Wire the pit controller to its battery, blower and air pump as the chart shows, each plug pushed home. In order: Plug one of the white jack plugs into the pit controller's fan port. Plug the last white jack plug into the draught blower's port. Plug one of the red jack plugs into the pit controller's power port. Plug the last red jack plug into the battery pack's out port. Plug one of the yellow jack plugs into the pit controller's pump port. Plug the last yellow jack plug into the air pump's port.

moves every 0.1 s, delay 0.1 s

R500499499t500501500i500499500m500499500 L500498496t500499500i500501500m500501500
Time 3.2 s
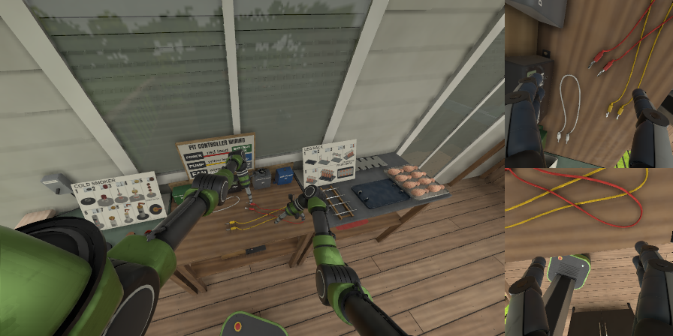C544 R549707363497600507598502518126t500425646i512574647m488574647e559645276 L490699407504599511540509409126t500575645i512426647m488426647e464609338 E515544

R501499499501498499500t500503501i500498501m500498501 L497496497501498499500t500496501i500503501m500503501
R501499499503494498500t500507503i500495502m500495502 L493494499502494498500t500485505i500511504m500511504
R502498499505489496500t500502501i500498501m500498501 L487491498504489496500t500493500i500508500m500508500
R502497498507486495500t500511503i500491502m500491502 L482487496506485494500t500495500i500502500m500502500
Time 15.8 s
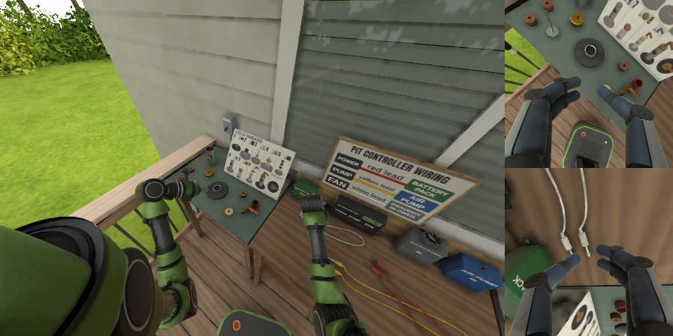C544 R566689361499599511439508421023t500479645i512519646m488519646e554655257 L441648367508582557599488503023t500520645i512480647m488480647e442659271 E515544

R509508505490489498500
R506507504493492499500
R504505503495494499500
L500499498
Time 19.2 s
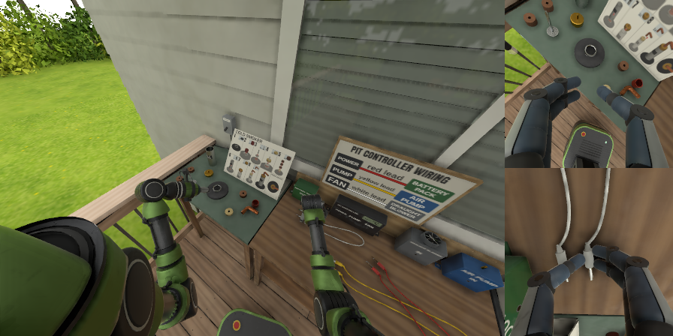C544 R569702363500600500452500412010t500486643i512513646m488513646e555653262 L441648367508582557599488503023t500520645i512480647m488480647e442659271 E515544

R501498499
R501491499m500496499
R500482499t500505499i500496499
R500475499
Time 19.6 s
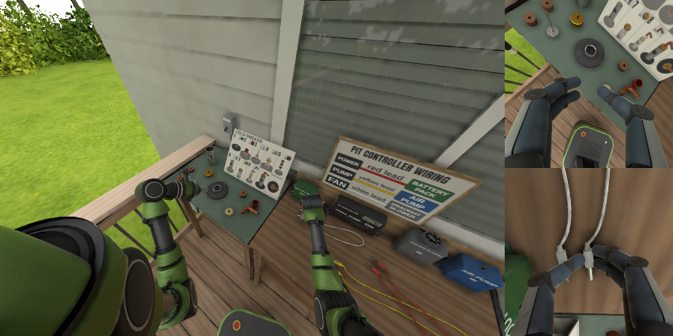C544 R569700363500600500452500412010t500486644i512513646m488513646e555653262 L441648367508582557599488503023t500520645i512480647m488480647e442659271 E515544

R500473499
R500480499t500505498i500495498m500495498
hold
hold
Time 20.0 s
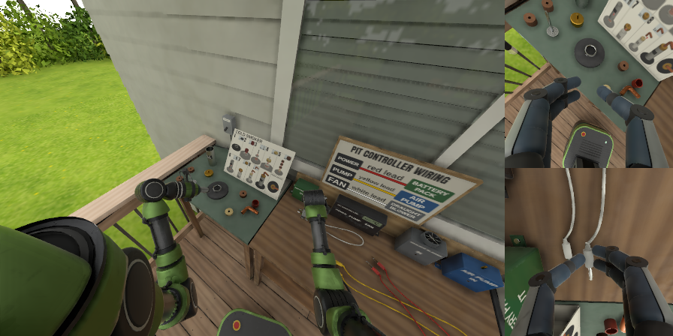C544 R569693363500600500452500412009t500487644i512513646m488513646e556652263 L441648367508582557599488503023t500520645i512480647m488480647e442659271 E515544

hold
R501499499
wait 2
R500495496502503500500t500507498i500493498m500494498
R499492493505507500500t500512495i500490496m500490496
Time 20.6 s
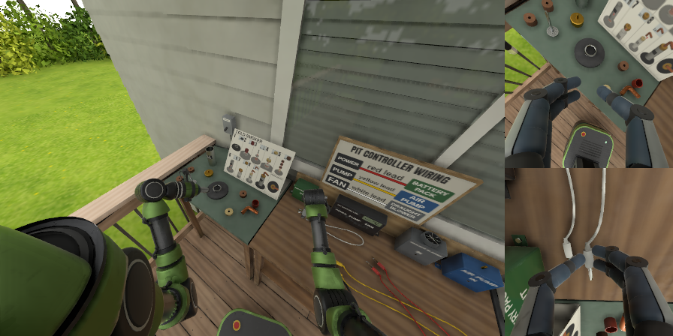C544 R569693363500600500452500412009t500487644i512513646m488513646e555652263 L441648367508582557599488503023t500520645i512480647m488480647e442659271 E515544

R501488489508513501500i500489496m500489496
R504486486511516501500t500512495
R510486483512519501500
R515488482513520501500
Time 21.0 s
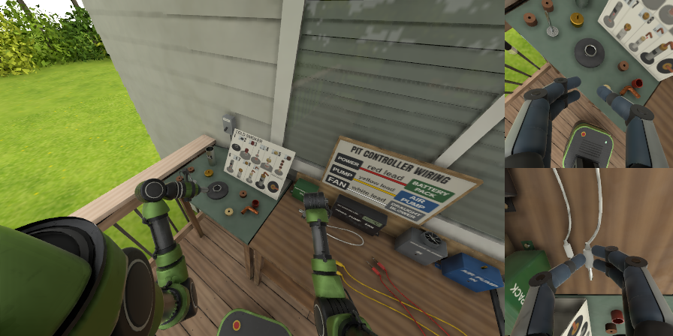C544 R569689360500600509440507420008t500487644i512512646m488512646e555654258 L441648367508582557599488503023t500520645i512480647m488480647e442659271 E515544

R521491481512521502500
R525493481512522502500
R529495480511522502500
R531496480510522502500
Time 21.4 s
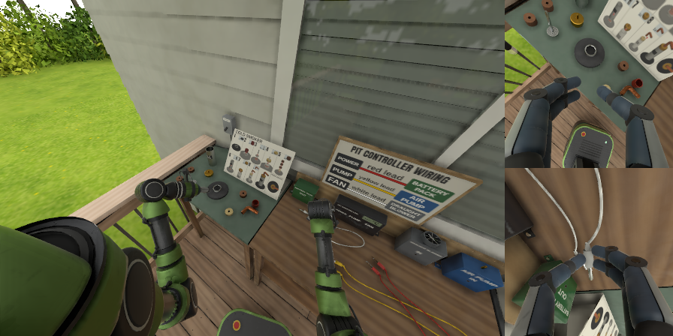C544 R576686355502597523423516439008t500487644i512512646m488512646e555657249 L441648367508582557599488503023t500520645i512480647m488480647e442659271 E515544

R534498479509523503500
R535499479508523503500
R537500479506524504500
R538500479505524504500
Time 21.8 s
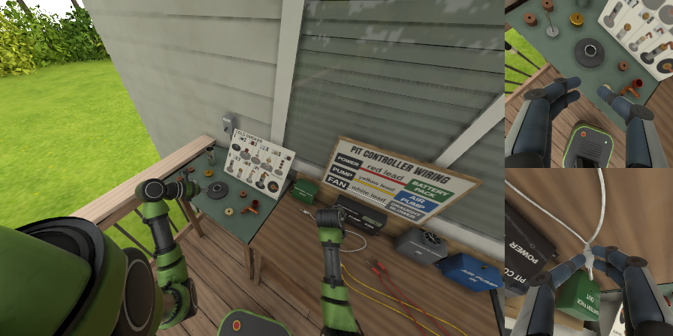C544 R587686348506595532409518463008t500487644i512512646m488512646e556659242 L441648367508582557599488503023t500520645i512480647m488480647e442659271 E515544

R538500478503524505500
R539501478501524505500
R538501478499523506500
R538502479497523507500
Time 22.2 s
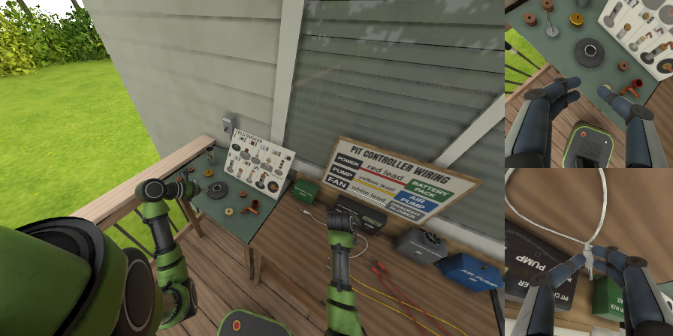C544 R600686341509594533402514489008t500487644i512512646m488512646e557659240 L441648367508582557599488503023t500520645i512480647m488480647e442659271 E515544

R537503479495523508500
R536503480494522509500
R535503481493522509500
R534503483492521510500
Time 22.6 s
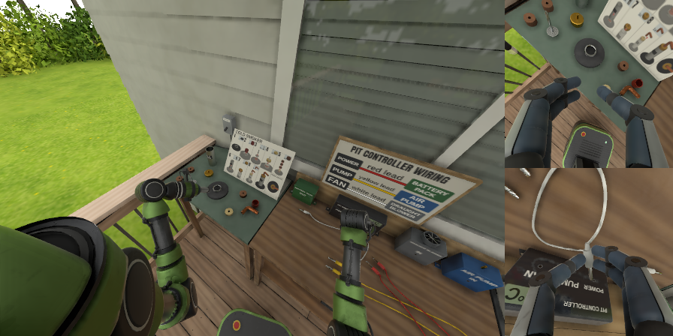C544 R612687334508596526401504514008t500487644i512512646m488512646e560658244 L441648367508582557599488503023t500520645i512480647m488480647e442659271 E515544

R533504485491521510500
R531504488491520511500
R528505491492520511500
R524505495492519510500
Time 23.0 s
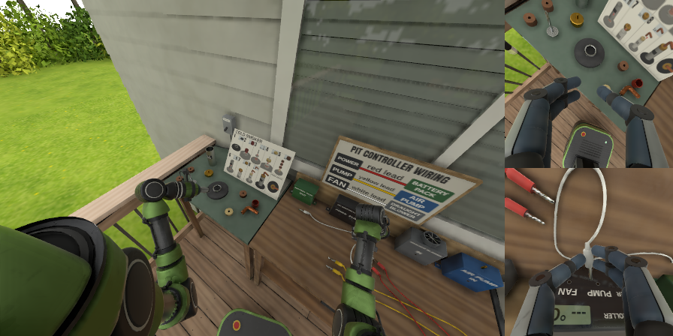C544 R623689329500599515409494540008t500487644i512512646m488512646e568654254 L441648367508582557599488503023t500520645i512480647m488480647e442659271 E515544

R519506499493516509500
R515505502494513507500
R511504503495510506500
R507503503497508504500
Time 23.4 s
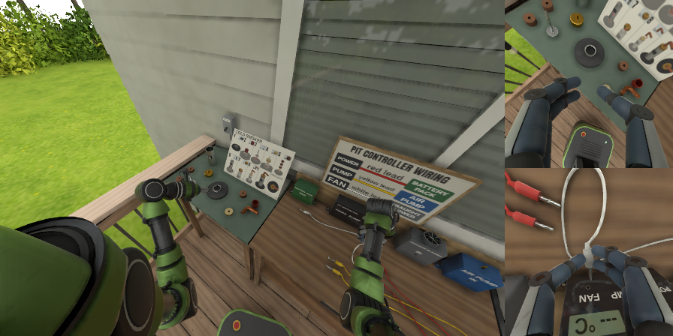C544 R628691329493599509416489554008t500487644i512512646m488512646e573651260 L441648367508582557599488503023t500520645i512480647m488480647e441659271 E515544

hold
hold
hold
hold
R502499502499500500500t500513494i500488495m500489495
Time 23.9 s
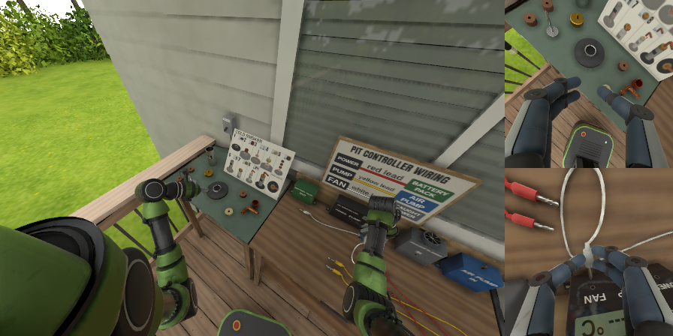C544 R629692330490599507420488559008t500487644i512512646m488512646e576649263 L441648367508582557599488503023t500520645i512480647m488480647e442659271 E515544

R503500505499500501500t500514494m500488495
R505500508
R505500508499500501500
R505500508
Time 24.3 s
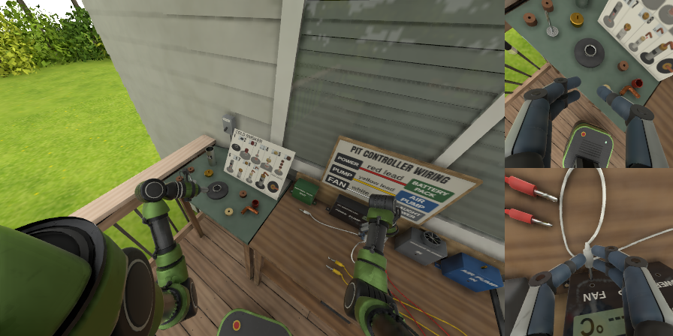C544 R631692332489599506420488559007t500487644i512512646m488512645e578647266 L441648367508582557599488503023t500520645i512480647m488480647e441659271 E515544

R506499508
R506499508
R506499508
R506499508
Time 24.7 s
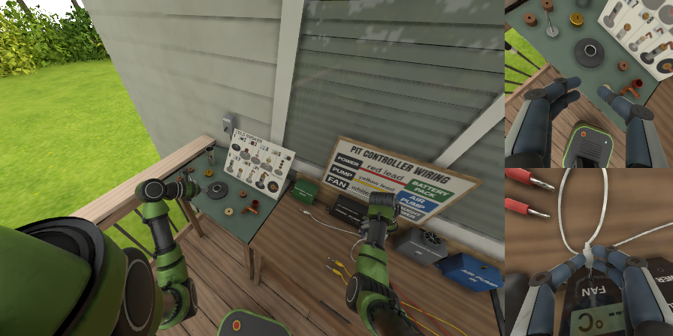C544 R633692335489599506420488559007t500488644i512512646m488512645e580645269 L441648367508582557599488503023t500520645i512480647m488480647e441659271 E515544

R506500507
R504499505
hold
hold
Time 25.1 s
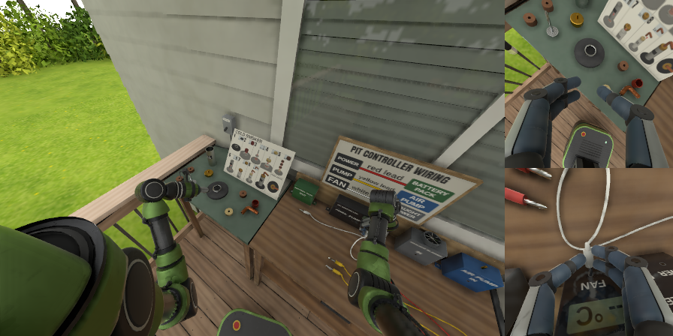C544 R634692337489599505420488559007t500488644i512512646m488512645e581644271 L441648367508582557599488503023t500520645i512480647m488480647e441659271 E515544

hold
hold
Rt500507498i500494498m500494498
Rt500500501i500499500m500499500
Rt500499500i500502500m500501500
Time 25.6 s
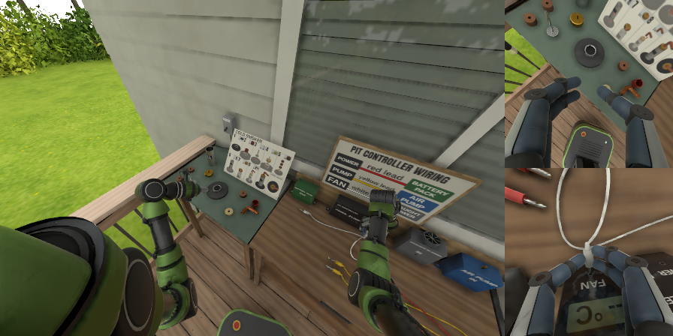C544 R634692337489599506420488559009t500487644i512512646m488513646e581644271 L441648367508582557599488503023t500520645i512480647m488480647e442659271 E515544

Rt500498500i500503500m500503500
Rt500497499i500504500m500504500
hold
Rt500497500i500504500m500504500
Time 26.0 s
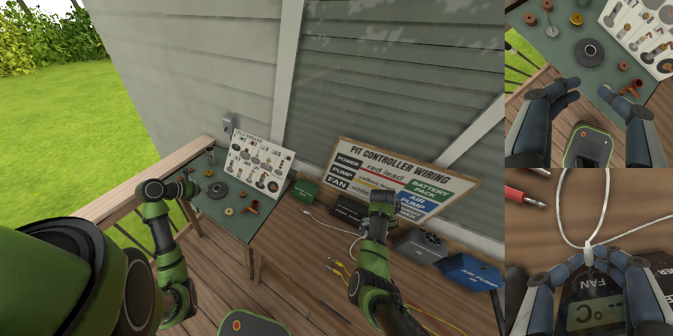C544 R634692337489599506420488559014t500484644i512516646m488516646e581644271 L441648367508582557599488503023t500520645i512480647m488480647e441659271 E515544

Rt500497501
R498500497t500497501i500503500
R495502494t500497501m500502500
R494503492t500503501i500496501m500497501
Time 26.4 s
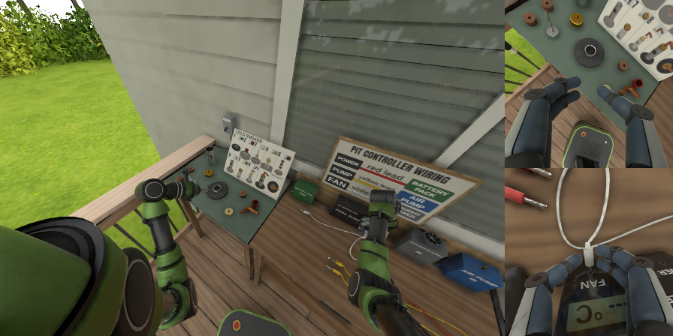C544 R634692337489599506420488559021t500480645i512519646m488519646e581644270 L441648367508582557599488503023t500520645i512480647m488480647e441659271 E515544

Ri500496501
Rt500504500i500496500
Rt500505500i500494500m500495500
Rt500505500i500494500m500494500
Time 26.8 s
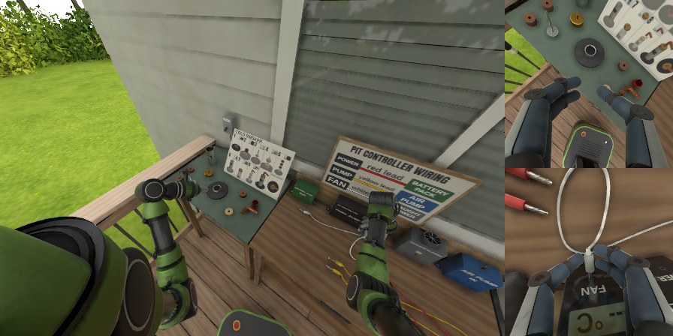C544 R633693335489599506420488559013t500485646i512515647m488515647e580645269 L441648367508582557599488503023t500520645i512480647m488480647e442659271 E515544

Rt500505500m500494500
Rt500500499i500494500m500499500
Rt500500499i500493499m500500499
Ri500492499
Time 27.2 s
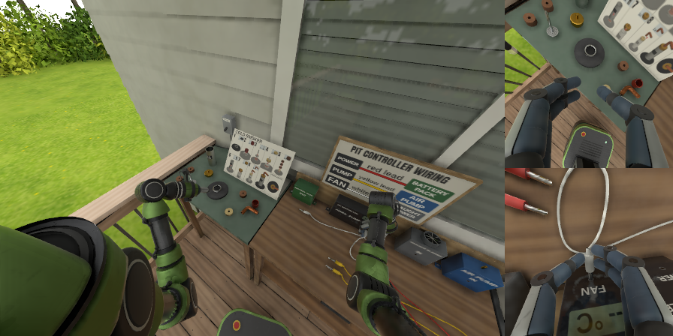C544 R633693335489599506420488559010t500485646i512510648m488514647e580645269 L441648367508582557599488503023t500520645i512480647m488480647e442659271 E515544

Ri500492499
Rt500501500i500492499
Rt500507498i500493497m500495499
Rt500518492i500485492m500486495
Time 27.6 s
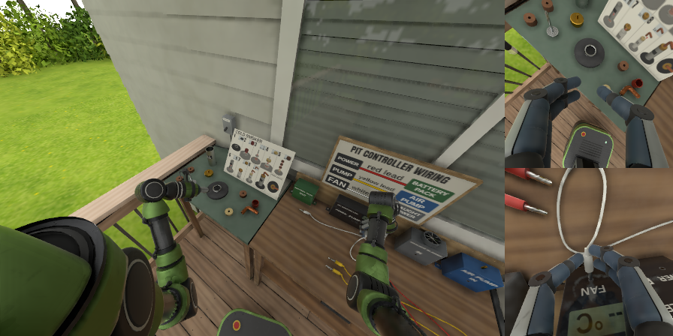C544 R633693335489599506420488559010t500484646i512508649m488514647e580645269 L441648367508582557599488503023t500520645i512480647m488480647e442659271 E515544

Rt500528485i500477487m500479491
R501499501t500530483i500475485m500478489
R503499504t500528484i500475486
R505499507
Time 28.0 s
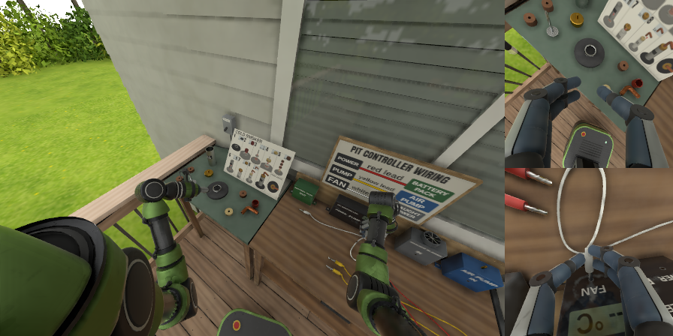C544 R633693336489599505420488559005t500487645i512507648m488511646e580645270 L441648367508581557599488503023t500520645i512480647m488480647e442659271 E515544

R507499510
R508499510
hold
hold
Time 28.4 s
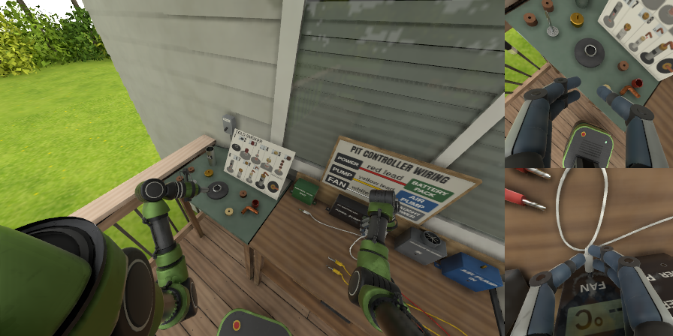C544 R634693338489599505420488559005t500487644i512507648m488511646e582643272 L441648367508581557599488503023t500520645i512480647m488480647e442659272 E515544

hold
hold
R506499507
R508499510
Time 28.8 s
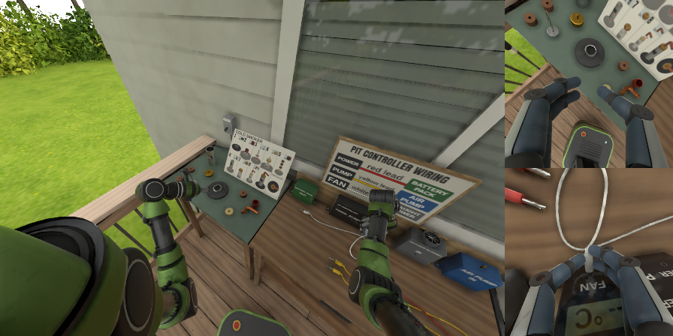C544 R635693338489599505420488559005t500487644i512507648m488511646e582643273 L441648368508581557599488503023t500520645i512480647m488480647e442659272 E515544

R510499513
R510500513
R508500510
hold
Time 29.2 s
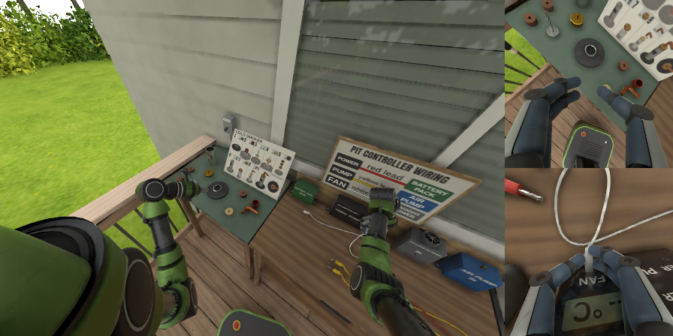C544 R636693340488599504420488559005t500487644i512507648m488511646e584641275 L441648368508581557599488503023t500520645i512480647m488480647e442659272 E515544

hold
hold
hold
R502499502
R499499498t500527485i500475486
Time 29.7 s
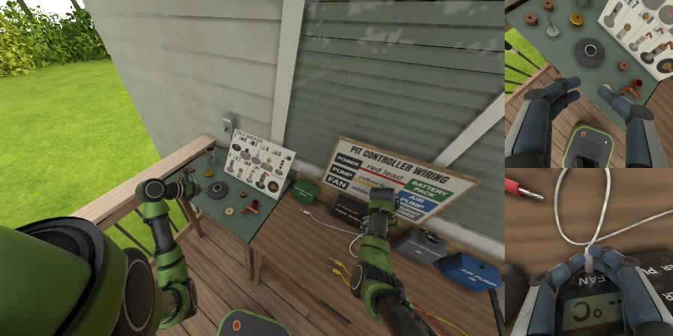C544 R637693341489599505420488559005t500487644i512507648m488511646e584641276 L441648368508581558599488503023t500520645i512480647m488480647e442659273 E515544

R499499497t500520490i500484491m500485493
Rt500504497i500500496m500498498
Rt500493501i500511499m500508500
Rt500492501i500512499m500509500
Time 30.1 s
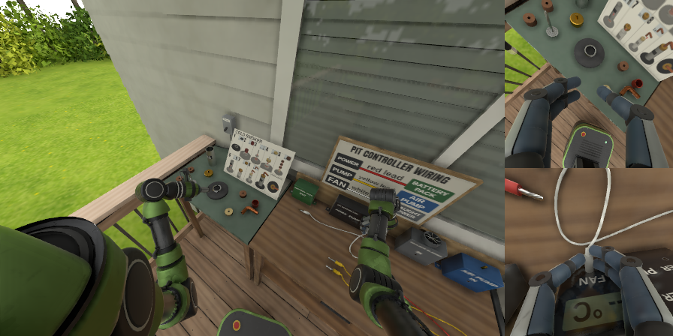C544 R635693339489599506420488559007t500486644i512509646m488513646e582642273 L441648367508582557599488503023t500520645i512480647m488480647e441659271 E515544

Rt500491502i500512501m500509501
Rt500495501i500506501m500504501
Rt500499500i500502500
Ri500499500m500499500
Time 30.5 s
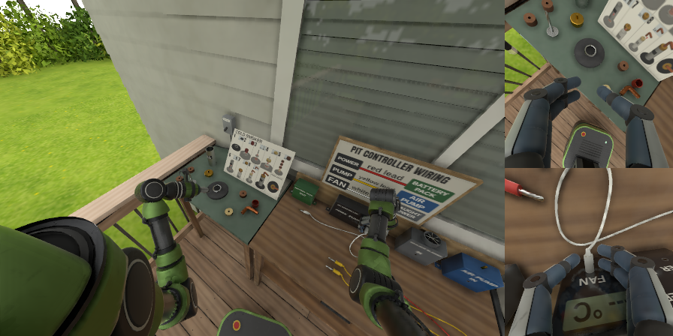C544 R635693339489599506420488559026t500478646i512521647m488521647e582642273 L441648367508582557599488503023t500520645i512480647m488480647e442659271 E515544

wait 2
E492500
E468502
E436503
E408505
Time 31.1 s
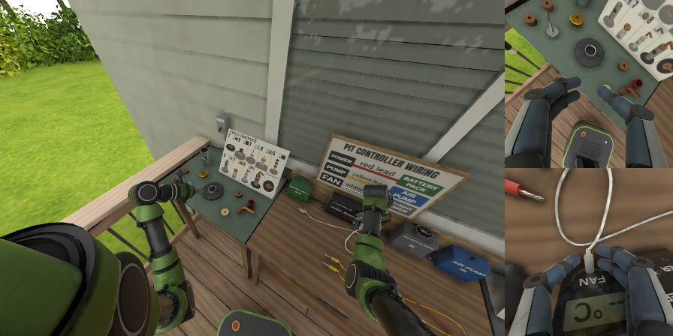C544 R623693353489599505414488550024t500479645i512520647m488520647e577642281 L426648360502582558598488514023t500520645i512480647m488480647e437659265 E509544

E396506
E404505
E432504
hold
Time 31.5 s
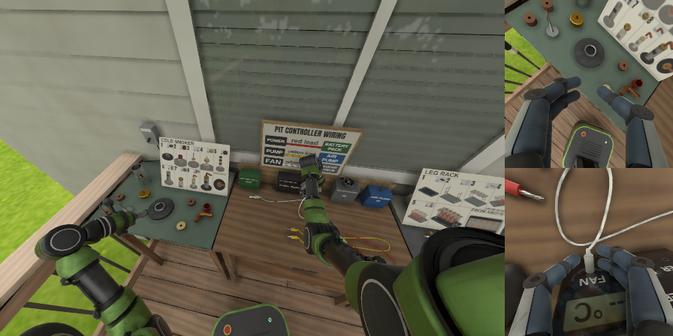C546 R564692393488599500401488512024t500479645i512520647m488520647e550642309 L381647322479582554585488551023t500520645i512480647m488480647e428658239 E486546

hold
hold
hold
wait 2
R501490495
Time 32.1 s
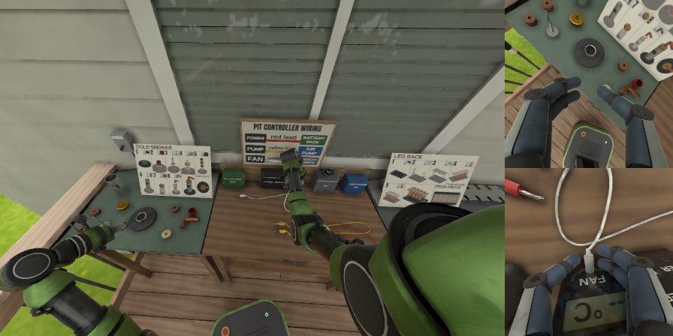C546 R556692397488599499401488507024t500479645i512520647m488520647e546642312 L376647316476582553582488556023t500520645i512480647m488480647e428658236 E483546

R502482490
R501475484502497499500
R499474481504494498500
R493476477508489497500
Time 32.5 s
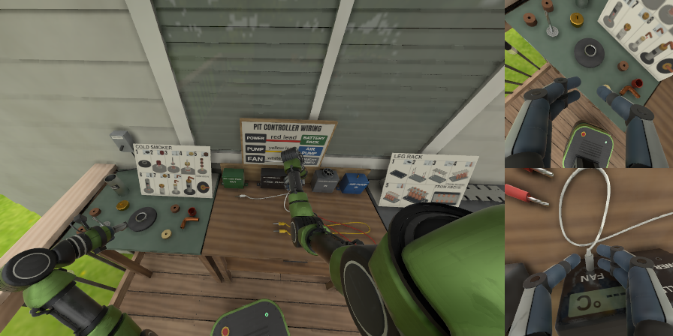C546 R556687394488599500401488505024t500479645i512520647m488520647e546644308 L376647316476582553582488556023t500520645i512480647m488480647e428658235 E483546

R488478475511485496500
R480482476513482495500
R475485478513481495500
R470488483513480495500
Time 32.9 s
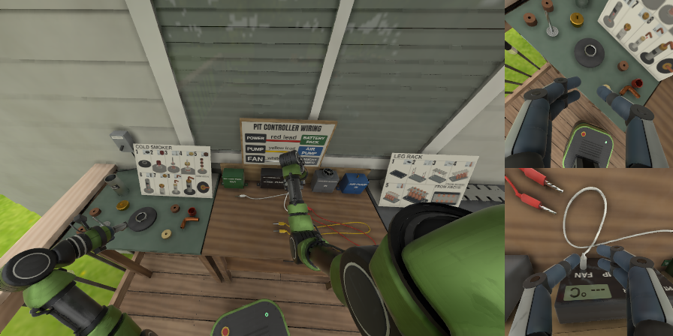C546 R552681387492599509401493490024t500479645i512520647m488520647e544650298 L376647316476582553582488556023t500520645i512480647m488480647e428658236 E483546

R467491486513480495500
R464493490513479496500
R462495491512479496500
R460496493511479496500
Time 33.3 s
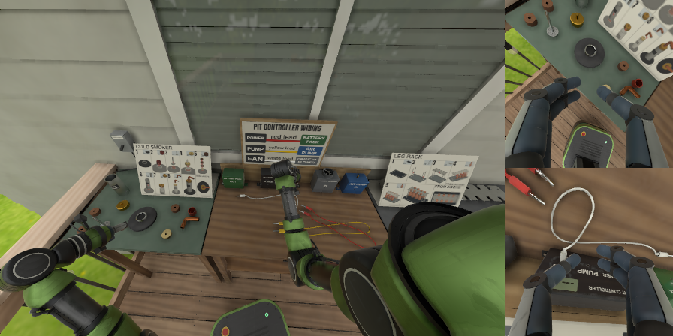C546 R540677383494597523406503465024t500479645i512520647m488520647e541655283 L376647316476582553582488556023t500520645i512480647m488480647e428658236 E483546

R458497494510479495500
R457498495509478495500
R456500495507477495500
R456500496505477495500
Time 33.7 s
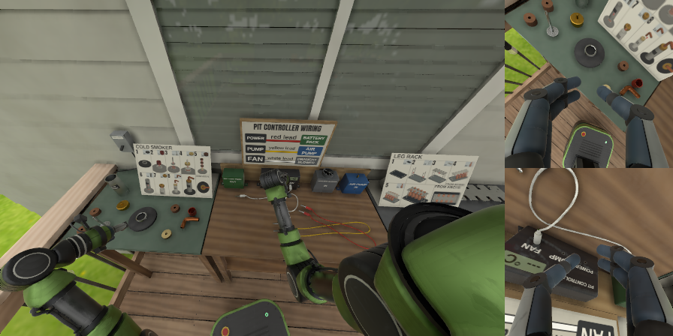C546 R526676382493594532418513444024t500479645i512520647m488520647e540657277 L376647316476582553582488556023t500520645i512480647m488480647e428658236 E483546

R456501496503476495500
R456501497501476494500
R456502497500476494500
R457503499498477493500
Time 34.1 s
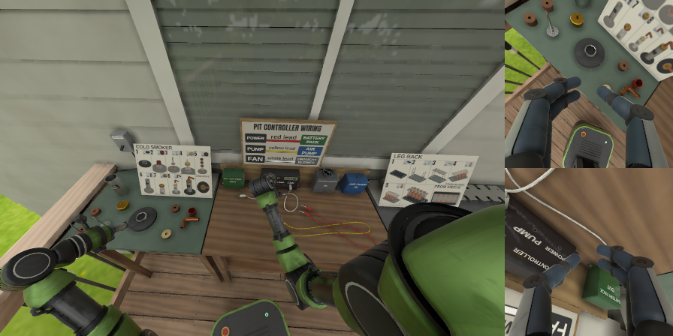C546 R512677381491594533437520425024t500479645i512520647m488520647e538657276 L376647316476582553582488556023t500520645i512480647m488480647e428658236 E483546

R458505500497477493500
R460507502495478493500
R462509504494478493500
R466513508493478492500
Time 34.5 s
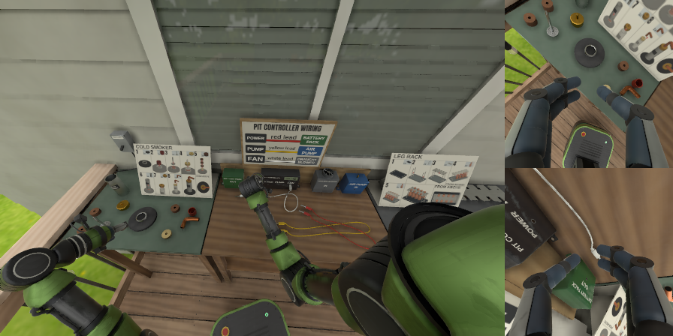C546 R498679382491596527460521411024t500479645i512520647m488520647e534656280 L376647316476582553582488556023t500520645i512480647m488480647e428658236 E483546

R470517511493478492500
R475520515492479493500
R480521516492481493500
R486520515493484494500
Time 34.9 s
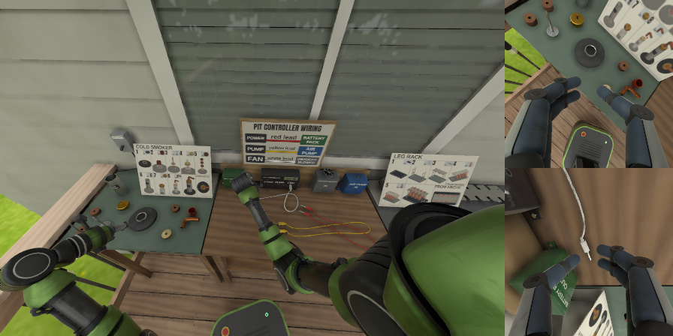C546 R489684385495598517482516403024t500479645i512520647m488520647e530653286 L376647316476582553582488556023t500520645i512480647m488480647e428658236 E483546

R492517513494487495500
R496513509495490496500
R499509506496492498500
R500505502498495499500
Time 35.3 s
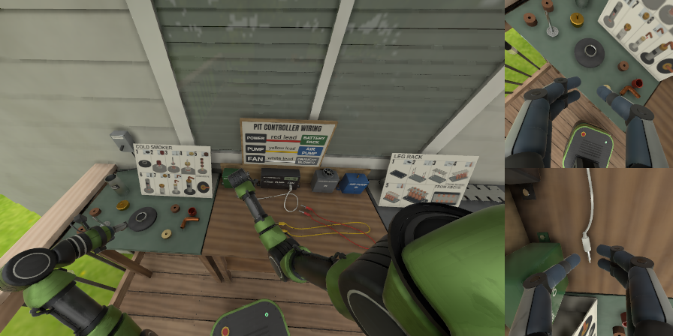C546 R485691390499600508501508400024t500479645i512520647m488520647e527650293 L376647316476582553582488556023t500520645i512480647m488480647e428658236 E483546

hold
hold
hold
R502508500500499500500
